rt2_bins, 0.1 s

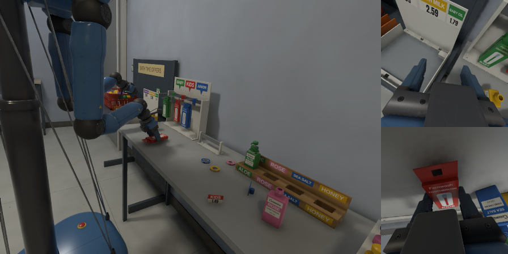R 441 -61 34, 50 7 -86, -10 99 2, 55. L 539 339 200, 79 21 -57, 26 -97 0, 74. Base. Camera -146 -933 421, 68 68 -28, 73 -68 10

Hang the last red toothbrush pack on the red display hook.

0 129 128 132 137 126 118 114 128 128 128 128 128 128 55 128 128 128
